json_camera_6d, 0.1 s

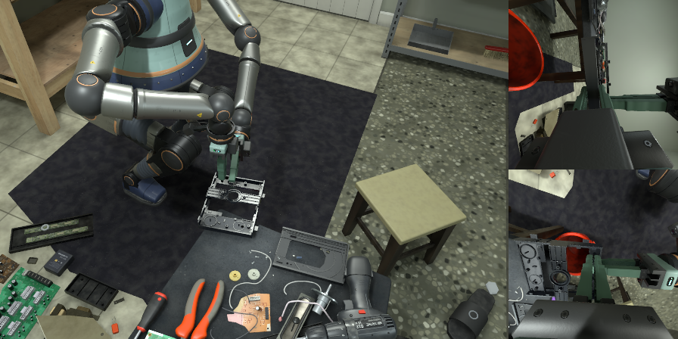R -87 12 1114, -4 68 73, 20 -71 67, 3. L -61 32 1141, -9 82 -57, 1 -57 -82, 20. Camera 865, 4 -69 -73
{"right": {"position": [-0.087, 0.012, 1.114], "rotation": [-0.979, -0.172, 0.112, 0.202, -0.710, 0.675], "gripper": 0.003}, "left": {"position": [-0.061, 0.032, 1.141], "rotation": [0.996, 0.077, -0.040, 0.010, -0.567, -0.824], "gripper": 0.020}}

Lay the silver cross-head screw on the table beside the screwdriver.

{"right": {"position": [-0.087, 0.009, 1.112], "rotation": [-0.979, -0.172, 0.111, 0.201, -0.710, 0.675], "gripper": 0.000}, "left": {"position": [-0.062, 0.031, 1.140], "rotation": [0.996, 0.077, -0.042, 0.010, -0.571, -0.821], "gripper": 0.000}}
